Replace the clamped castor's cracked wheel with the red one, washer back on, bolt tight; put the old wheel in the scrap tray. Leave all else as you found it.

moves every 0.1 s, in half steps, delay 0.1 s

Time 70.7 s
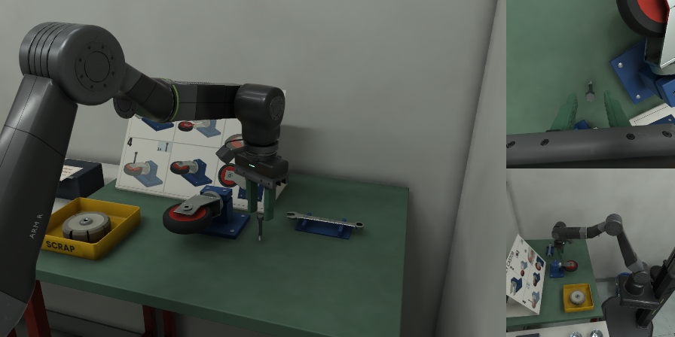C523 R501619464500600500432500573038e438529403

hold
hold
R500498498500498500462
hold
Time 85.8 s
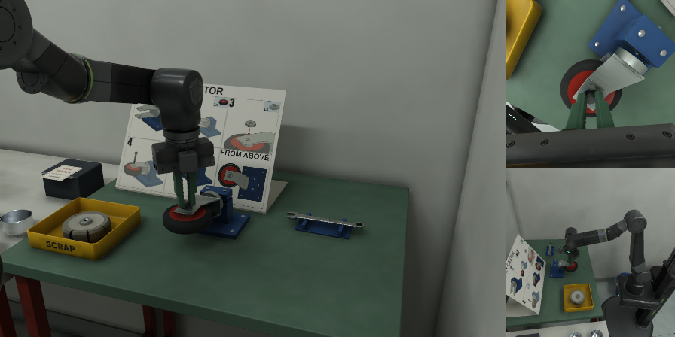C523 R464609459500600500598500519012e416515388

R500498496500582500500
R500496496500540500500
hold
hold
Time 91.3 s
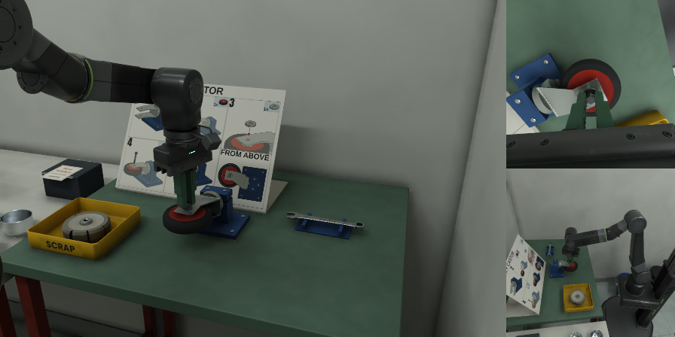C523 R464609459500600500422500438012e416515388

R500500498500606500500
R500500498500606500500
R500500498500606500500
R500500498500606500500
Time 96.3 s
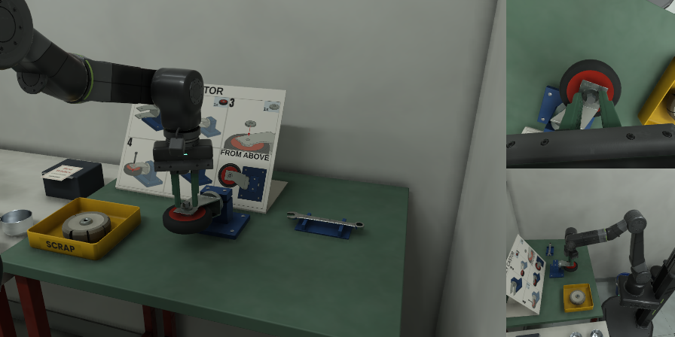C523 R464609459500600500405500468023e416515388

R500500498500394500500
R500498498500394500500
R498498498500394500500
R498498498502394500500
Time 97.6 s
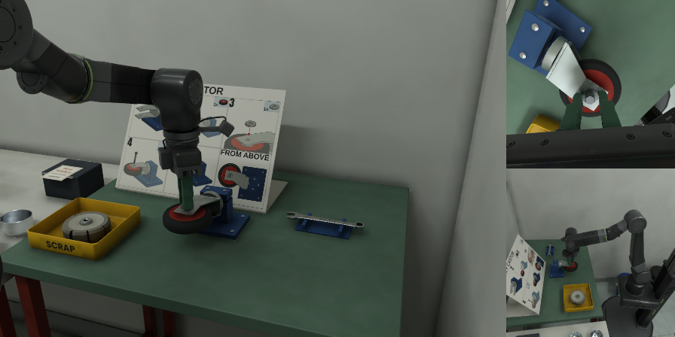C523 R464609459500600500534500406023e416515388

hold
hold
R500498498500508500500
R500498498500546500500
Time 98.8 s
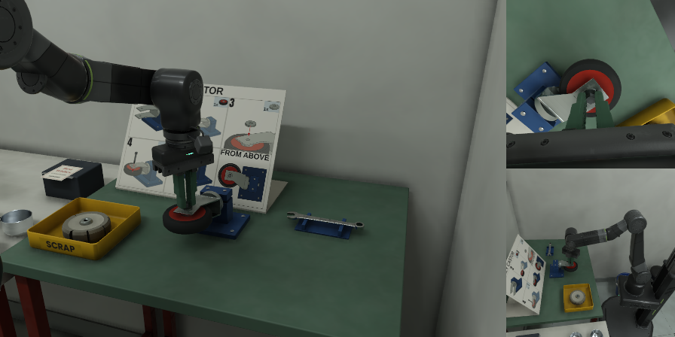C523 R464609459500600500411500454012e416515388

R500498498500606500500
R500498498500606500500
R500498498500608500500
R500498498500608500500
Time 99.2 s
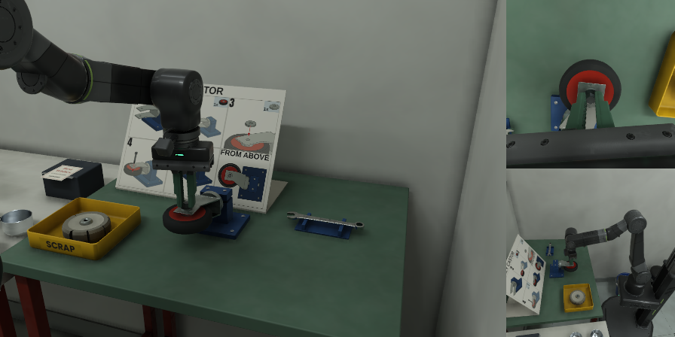C523 R464609459500600500405500532012e416515388

R500498498500606500500
R500498498500606500500
R500498498500606500500
R500498498500606500500
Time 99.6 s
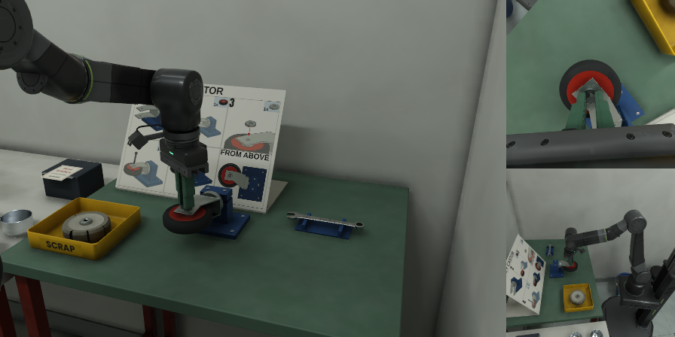C523 R464609459500600500458500591012e416515388

R500498498500606500500
R500498498500606500500
R500498498500606500500
R500498496500606500500
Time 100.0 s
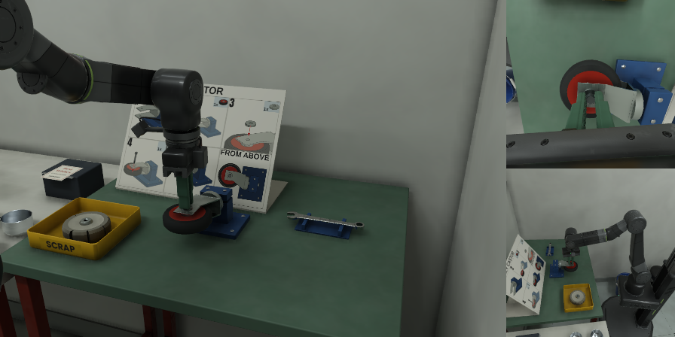C523 R464609459500600500536500593012e416515388

R500498496500606500500
R500498496500606500500
R500498496500606500500
R500498496500606500500
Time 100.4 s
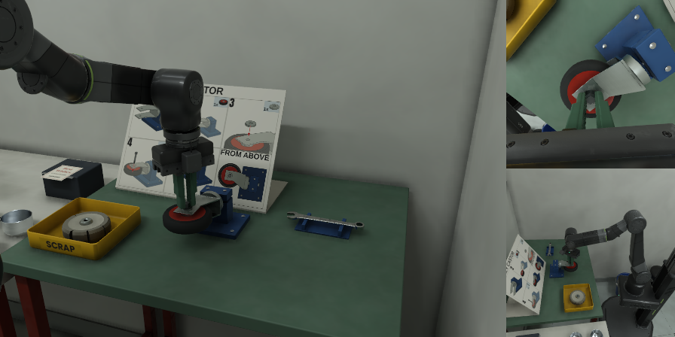C523 R464609459500600500592500538012e416515388

R500498496500600500500
R500498496500562500500
R500498496500522500500
hold
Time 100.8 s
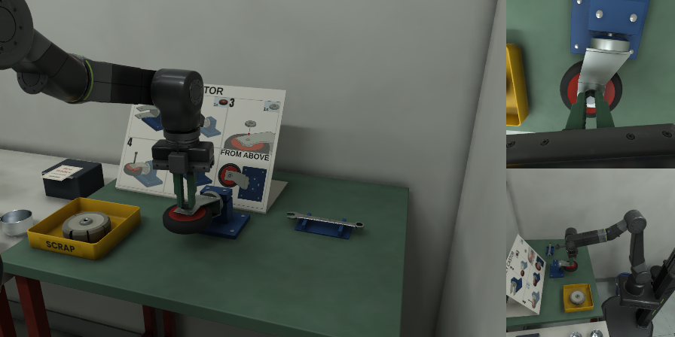C523 R464609459500600500598500482012e416515388

hold
R500498496500498500511
hold
hold
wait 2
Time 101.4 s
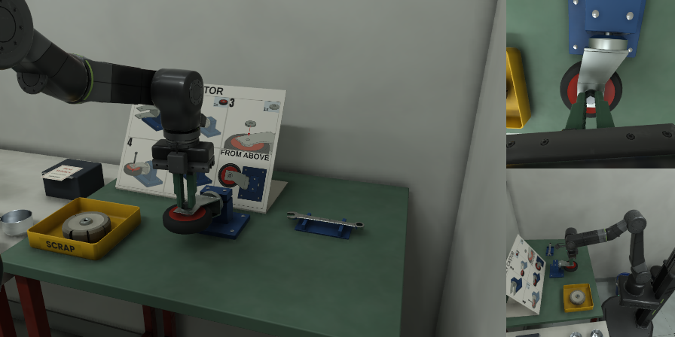C523 R464609459500600500598500481023e416515388

hold
R498500500500492500500
R498500500500456500500
R500498498500416500500
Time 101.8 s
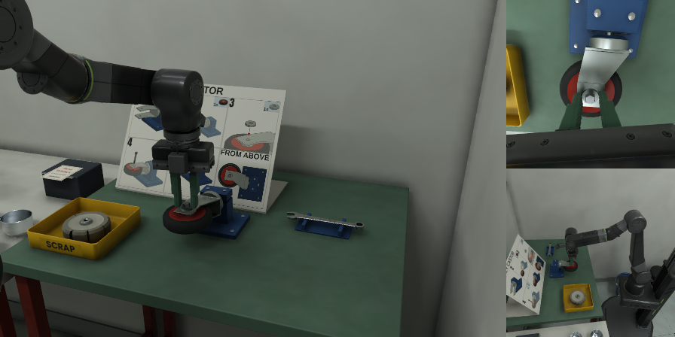C523 R464609459500600500600500495023e416515388

R500498498500396500500
R500498498500394500500
R498498498500394500500
R498498498500394500500
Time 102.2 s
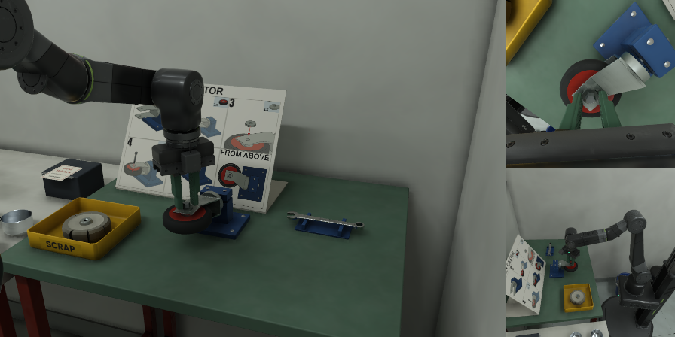C523 R464609459500600500573500568023e416515388

R500500498500394500500
R500500498500394500500
R500498498500394500500
R498498498500394500500
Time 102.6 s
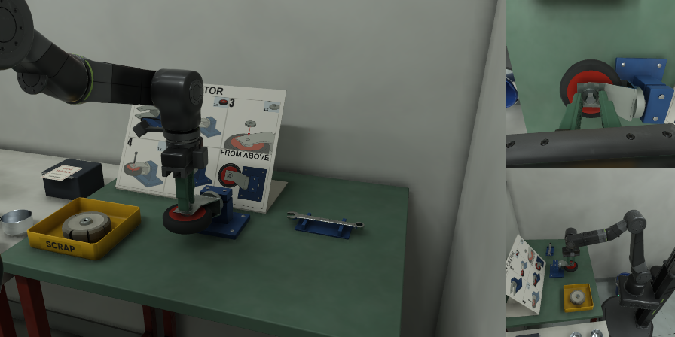C523 R464609459500600500502500600023e416515388

R500498498500394500500
R500498498500392500500
R500498498500394500500
R498498498500394500500
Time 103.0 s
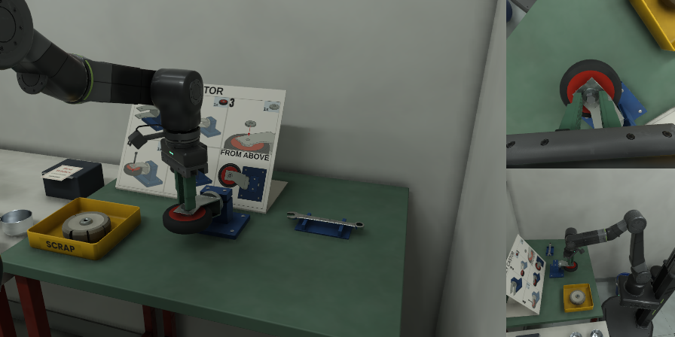C523 R464609459500600500429500571023e416515388

R498500498500394500500
R500500498500394500500
R500498498500394500500
R500498498500394500500
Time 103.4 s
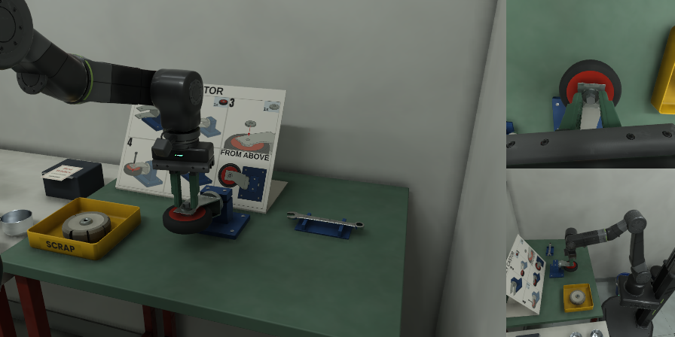C523 R464609459500600500400500498023e416515388

R498498498500394500500
R500498498500394500500
R500498498500394500500
R500500498500394500500
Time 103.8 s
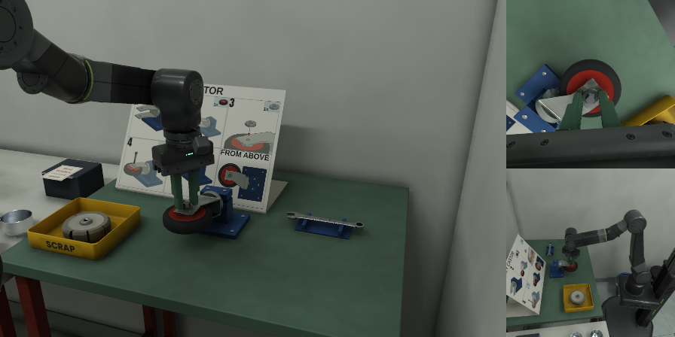C523 R464609459500600500432500427023e416515388

R498500498500392500500
R498498498500392500500
R500498498500394500500
R500498498502402500500
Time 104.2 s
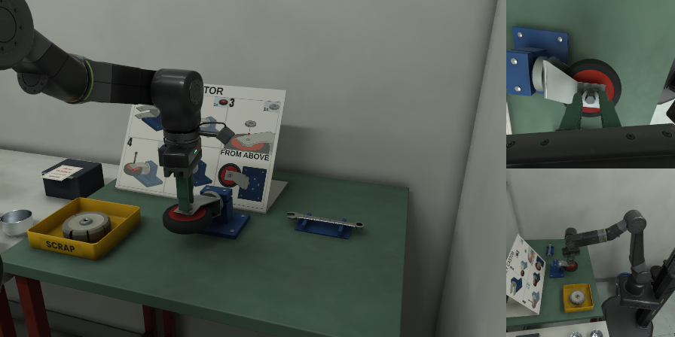C523 R464609459500600500507500400023e416515388

R500498498502438500500
hold
hold
R498500498500500500477
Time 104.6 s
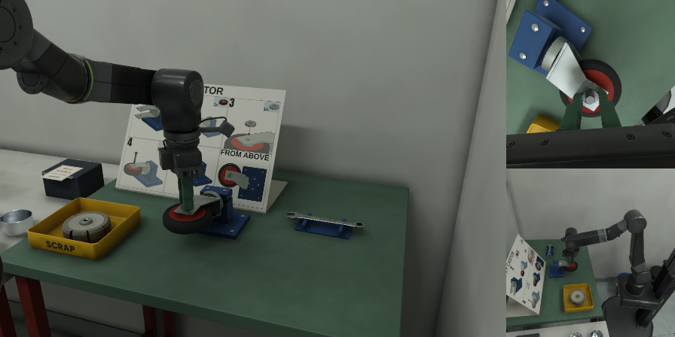C523 R464609459500600500533500406023e416515388

hold
R500498498
hold
R500498498500508500500
R500498498500544500500
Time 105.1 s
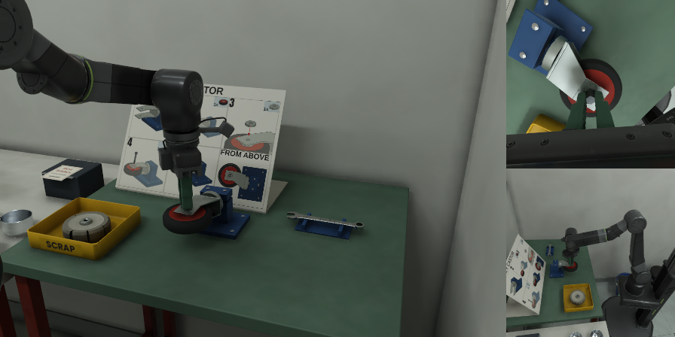C523 R464609459500600500533500406012e416515388

R500498498500582500500
R500498498500600500500
R500498498500604500500
R500498496500604500500
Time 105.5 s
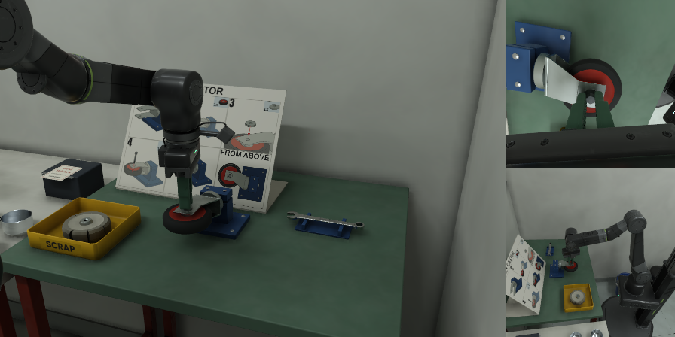C523 R464609459500600500473500404012e416515388

R500498496500604500500
R500498496500604500500
R500498496500604500500
R500498496500604500500
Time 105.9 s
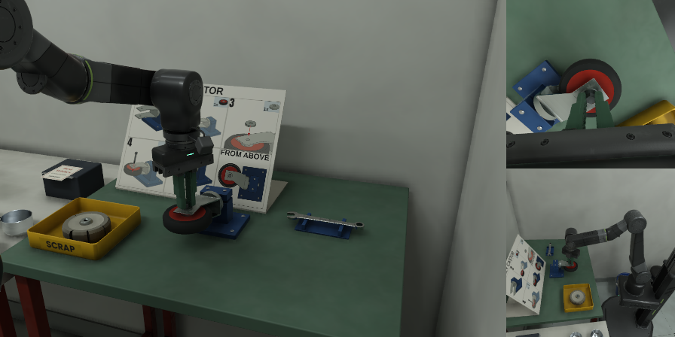C523 R464609459500600500413500451012e416515388

R500498496500604500500
R500498496500602500500
R500498496500602500500
R500498496500604500500
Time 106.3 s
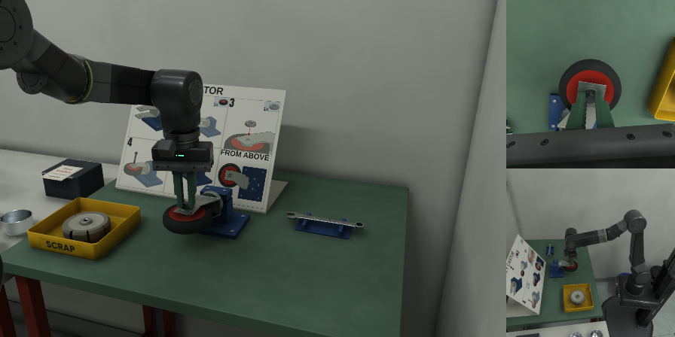C523 R464609459500600500404500527012e416515388

R500498496500604500500
R500498496500604500500
R500498496500604500500
R500498496500604500500
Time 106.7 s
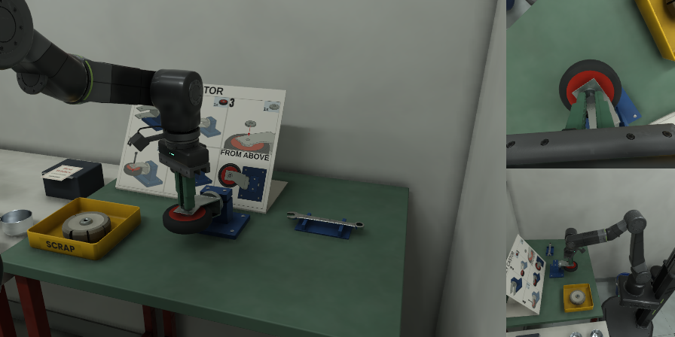C523 R464609459500600500451500587012e416515388

R500498496500604500500
R500498496500604500500
R500498496500604500500
R500498498500604500500
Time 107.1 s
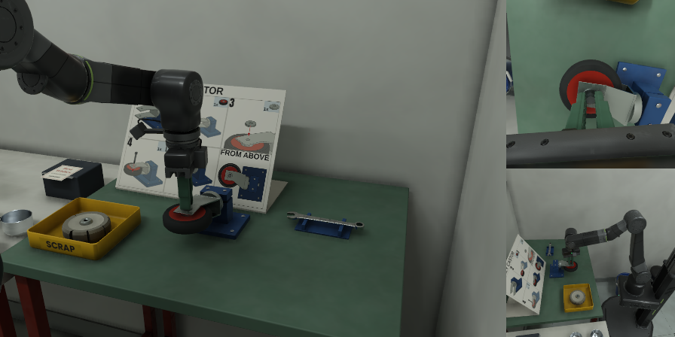C523 R464610459500600500528500596012e416515388

R500498498502604500500
R500498498502602500500
R500498498500596500500
R500498498500560500500
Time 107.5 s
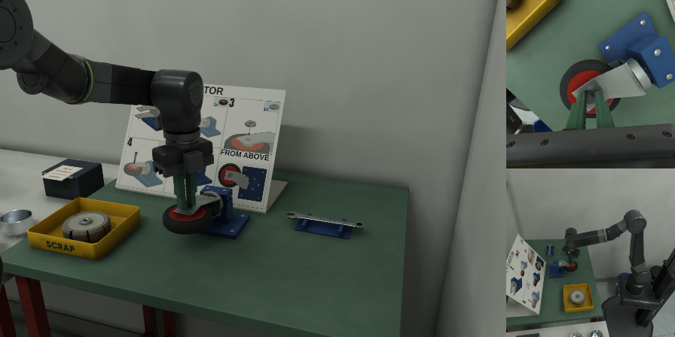C523 R464610459500600500587500549012e416515388

R500498498500522500500
hold
hold
R500498498500500500518
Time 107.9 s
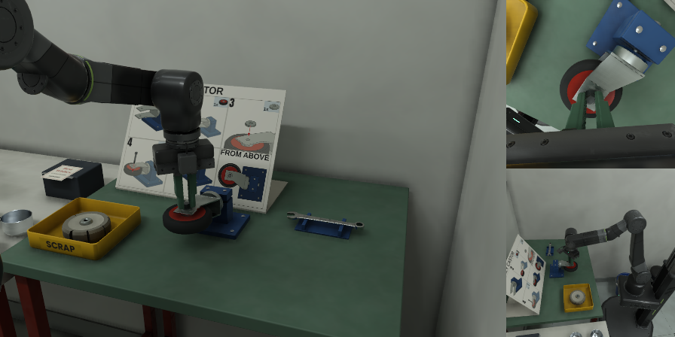C523 R464610459500600500594500533012e416515388

hold
hold
hold
hold
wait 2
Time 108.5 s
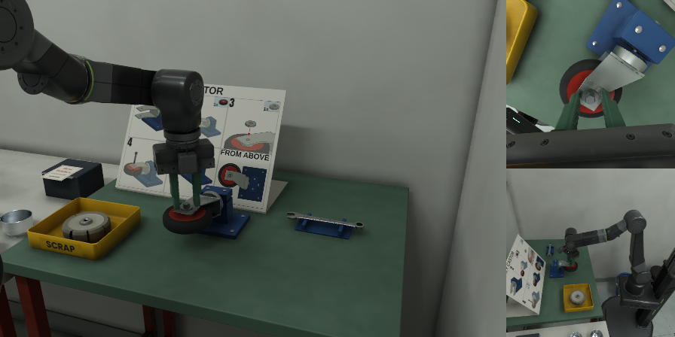C523 R464609459500600500594500533030e416515388

hold
R500474498500496500500
R506450500500490498500
R518452501500472496500
R530472503498452496500
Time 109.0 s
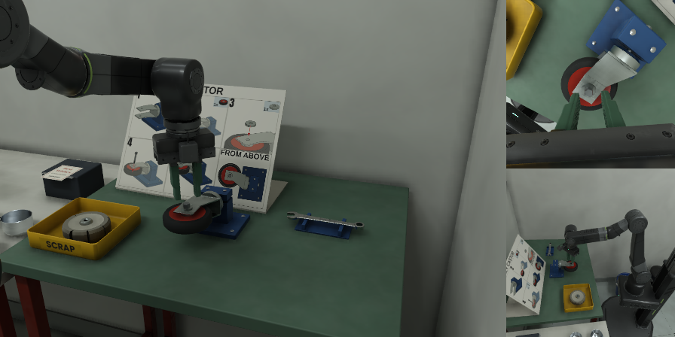C523 R466602459501600500590499543030e416514386

R543490508496434496500
R551498510496424496500
R545504506496432496500
R537504505496442496500
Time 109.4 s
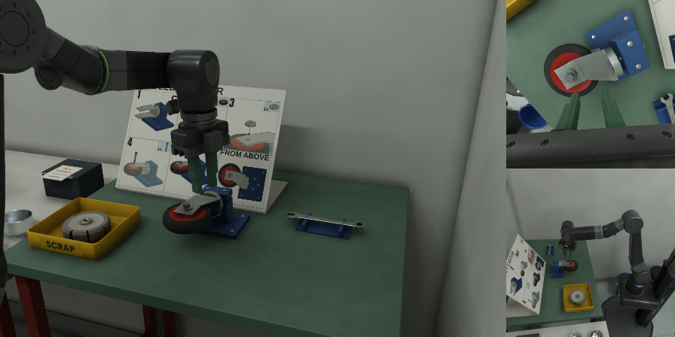C523 R476601461504600498558499582030e420517391

R537504505496440496500
R541506507496434496503
R547508510494428495500
R551510510492420495504
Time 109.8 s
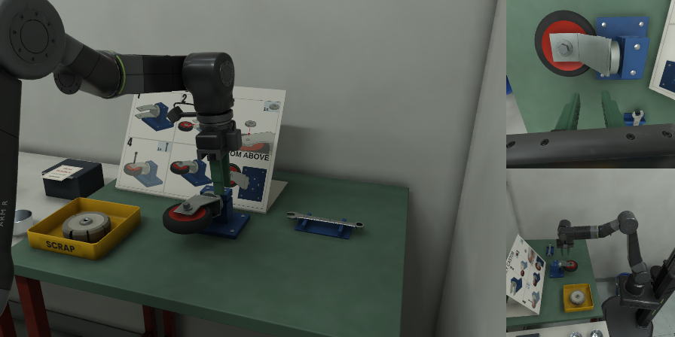C523 R485603463509600497512502599030e424519395

R555510511490412497500
R559512511486406495500
R565514513484398495500
R565514513484396497504
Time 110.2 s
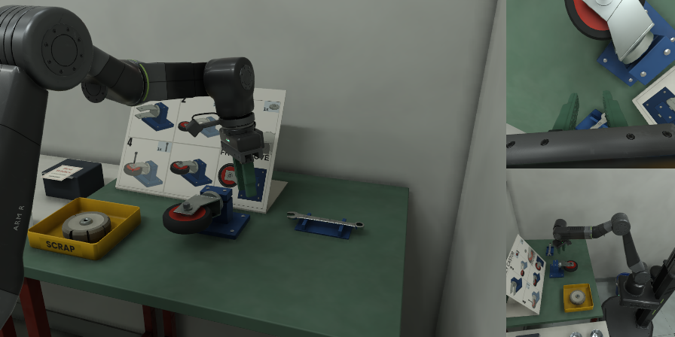C523 R498606466514599495444512582034e431525402

R557512509484410497500
R543510508486428497500
R537508509488436497500
R541508509486436499500
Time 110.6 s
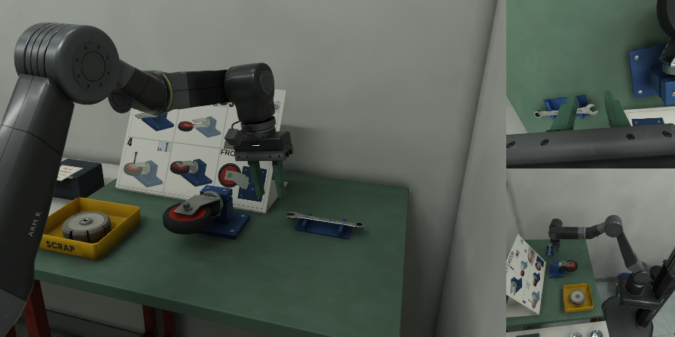C523 R509608468519598494408520535038e437530406

R551510510482420499500
R561514513478406498504
R561514513476404498500
R557514511476408500505
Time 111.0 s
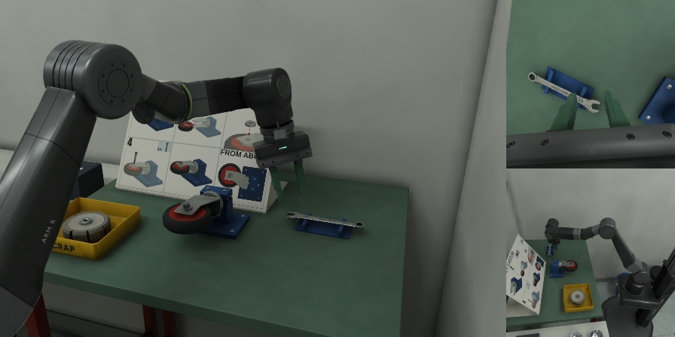C523 R522611471524597492407520469039e444537412

R555512511474412500500
R555512511474412500500
R555514511474412500500
R553512510474420500500
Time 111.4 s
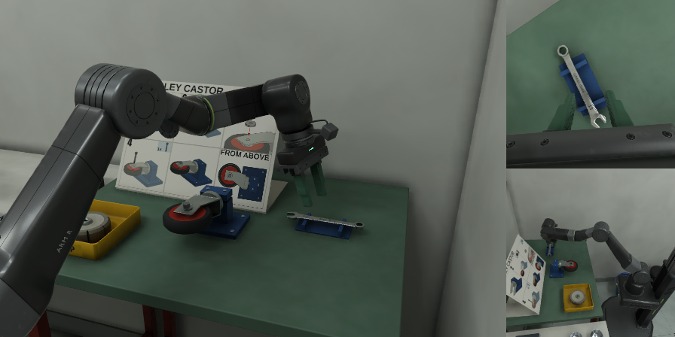C523 R534615474529595490447507415043e451547417

R533506505484450499500
R508500501494482500503
R498496498
hold
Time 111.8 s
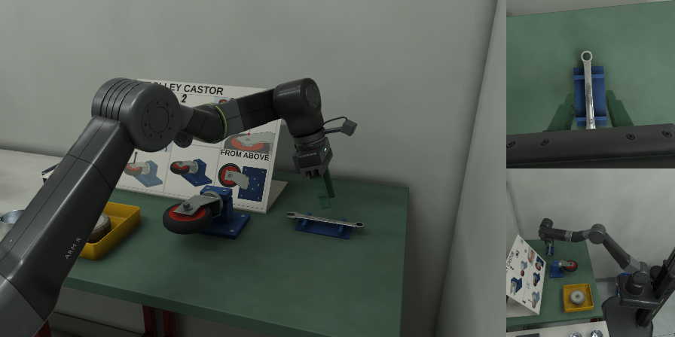C523 R539615474530595489468500405043e453550419

R498500500
hold
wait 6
R500518500500502500500
R502538504500506500500
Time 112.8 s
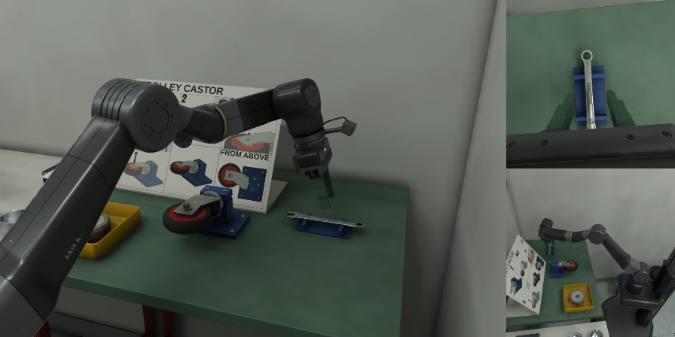C523 R539616475531595489467500405046e453551419

R502546504
R500540502
R498536498
R498532498
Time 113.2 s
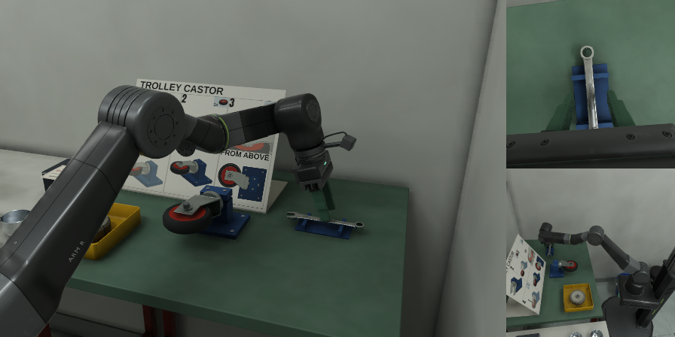C523 R539626475530595488465500406046e455554421

R498518498
hold
hold
R498498500500500500460
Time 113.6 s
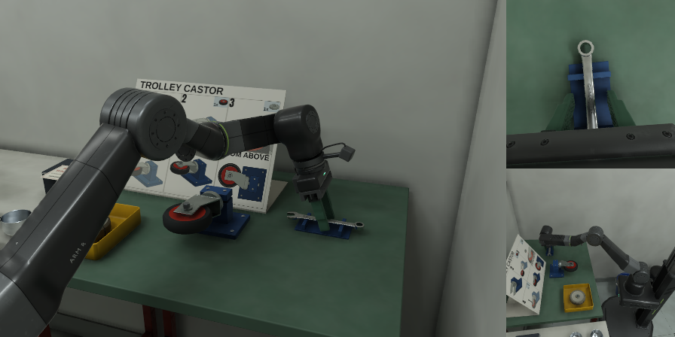C523 R539629475530595488465500406046e455554421

R500498500500500500460
R500498498500500500460
hold
R498498498502500500465
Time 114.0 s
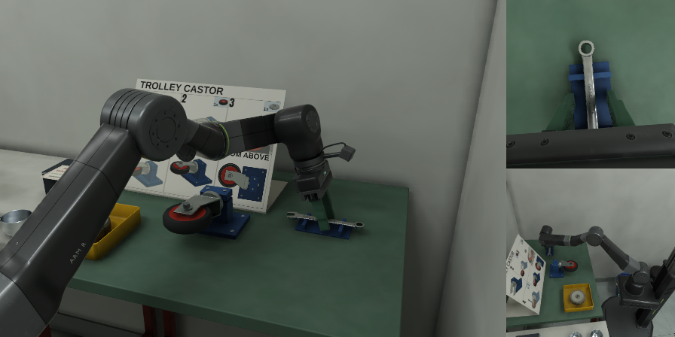C523 R539629475530595488465500406025e455555421

hold
hold
hold
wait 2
R496460498
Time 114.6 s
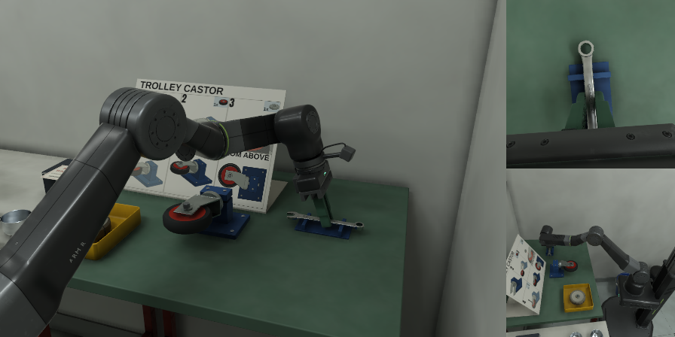C523 R539629475530595489465500406012e455554421

R490424497500498500500
R473416490500490500500
R454434482498482502500
R432450474498472504500
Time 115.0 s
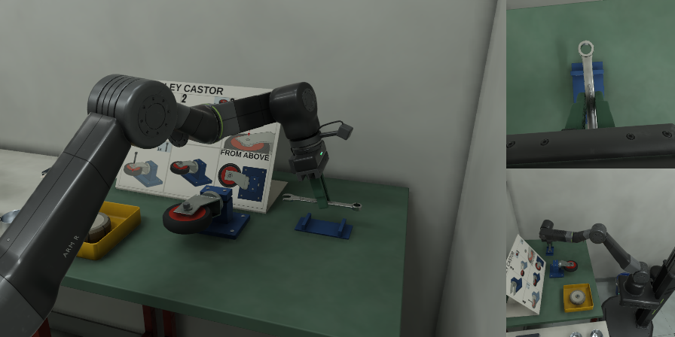C523 R534614473530595491472500404012e450545416

R415464467499464506500
R405468462499460506500
R399470462500458504500
R397472462500456504500
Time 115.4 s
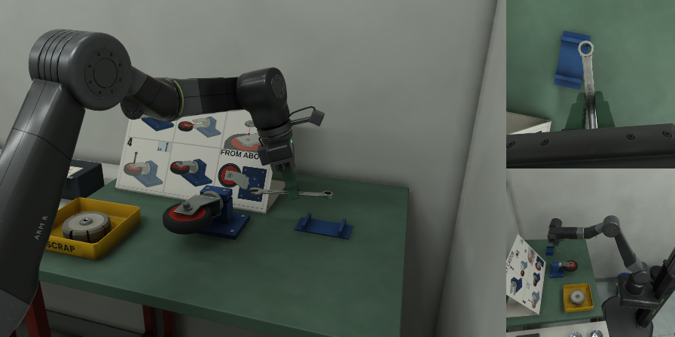C523 R514607466529596499501499400012e435527402

R396476460500456504500
R397480462500458502500
R397482462500458500500
R399484464500458500500
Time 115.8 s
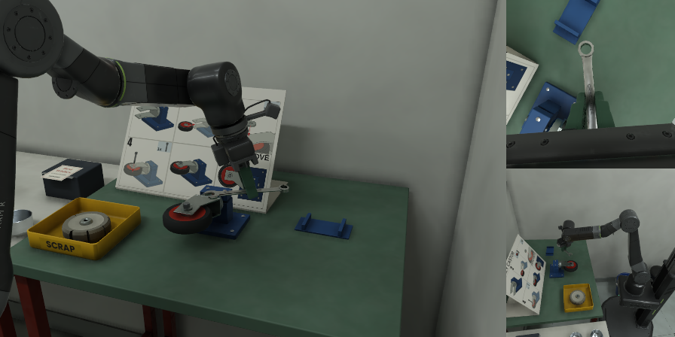C523 R491603458527596509534499406012e420515386

R401488464500458500500
R399492464500460498500
R399494466500460498500
R401494468502460498500
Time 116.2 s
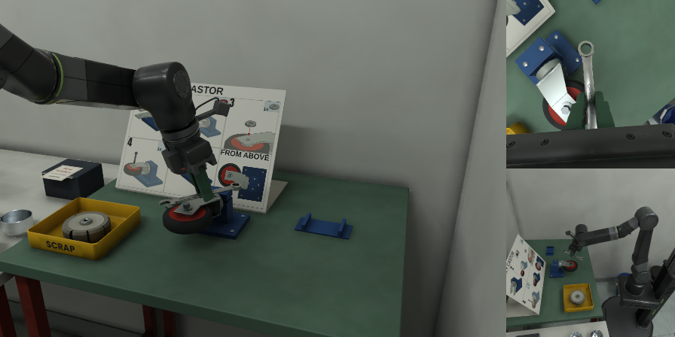C523 R469601451525595517561498421012e408509370

R409498469502464496500
R434506477502474496500
R461516485500482498500
R479528494
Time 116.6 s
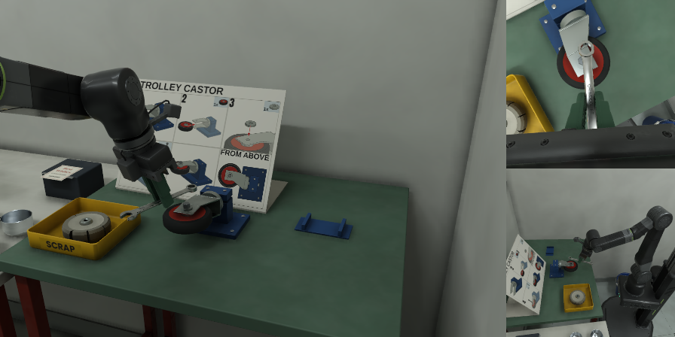C523 R454603446523595523577497436012e403507359

R490534497500496502500
R496522498
R500506500
hold
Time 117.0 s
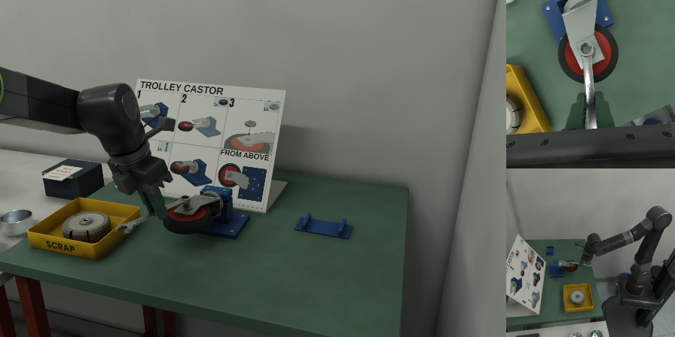C523 R453608446522595523578497437012e403507361

hold
R500498498
hold
hold
R502500498
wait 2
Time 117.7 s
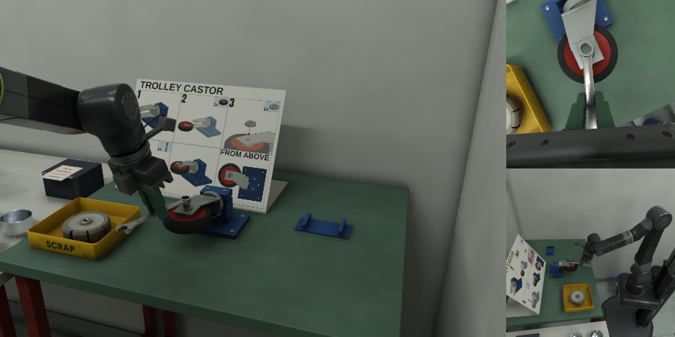C523 R453608446522595523578497437012e403507361

hold
R500500500
R500502500
R500504500
R500504500
R500502500
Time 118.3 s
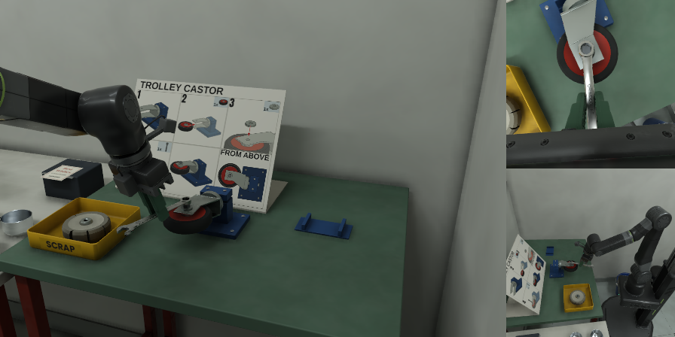C523 R453609446522595523578497437012e403507361

R500502500
R500504498
R500506498
R500508498498500500500
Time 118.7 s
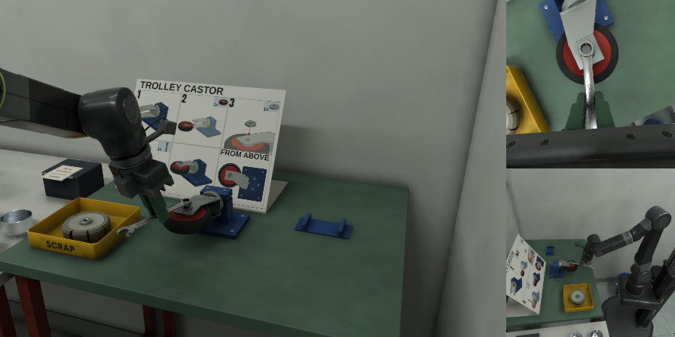C523 R454610446522595523578497437012e404507362

R500506498
hold
hold
R492500505498516502500
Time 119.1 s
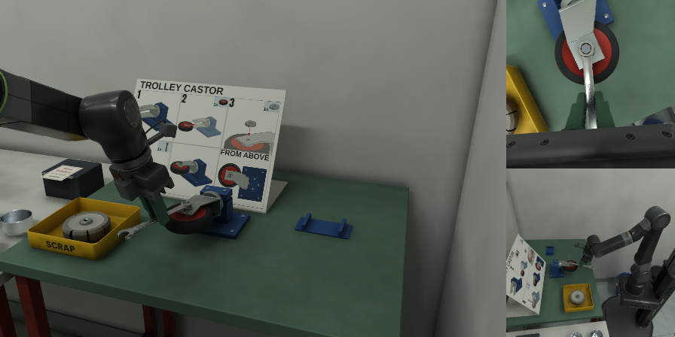C523 R454611446522595523578497437012e404507363

R485500511500532502500
R483500515500536500500
R485500515500536500500
R487500517500536502500
